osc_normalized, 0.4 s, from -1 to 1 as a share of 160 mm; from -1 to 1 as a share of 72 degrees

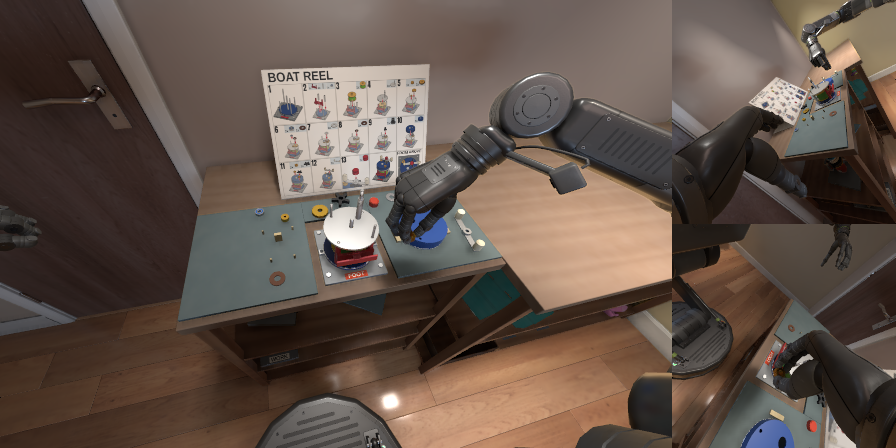R 379 -215 139, 0 0 -100, -4 100 0, 9, tips 15 34 125, 24 58 126, 6 59 125, -10 42 59, -22 41 54. L 388 344 186, 21 -45 -87, -37 78 -50, 96, tips 15 12 123, 21 -106 124, 4 -106 125, -13 -107 122, -28 -104 102. Base. Head -13 40. Camera 156 -19 459, 63 -17 -76, -22 -97 4

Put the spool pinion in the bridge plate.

[0.355, 0.379, 0.083, 0.002, 0.000, 0.018, 1.00, 0.000, 0.000, 0.000, 0.000, 0.000, 0.000, 0.000, 0.000, 0.000, 0.000, 0.000, 0.000, 0.000, 0.000, 0.000, 0.003, 0.005, -0.003, 0.000, 0.000, 0.000, -1.00, 0.000, 0.000, 0.000, 0.000, 0.000, 0.000, 0.000, 0.000, 0.000, 0.000, 0.000, 0.000, 0.000, 0.000, 0.000, 0.000, 0.000, 0.000, 0.000, 0.000]
